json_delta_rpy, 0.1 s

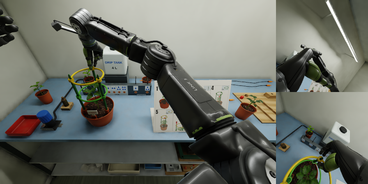R 678 -100 1157, -3 20 -98, 88 -46 -12, 26, tips 12 27 124, 21 67 125, 4 68 125, -10 40 66, -22 39 60. L 401 76 1380, -33 -94 7, -90 29 -34, 96, tips 15 12 123, 21 -106 124, 4 -106 125, -13 -107 122, -28 -104 102. Base. Head -30 40. Camera 99 -42 1424, 66 -38 -64, -50 -87 0

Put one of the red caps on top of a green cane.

{"right": {"position": {"x": -5.7, "y": -0.9, "z": 12.9}}}
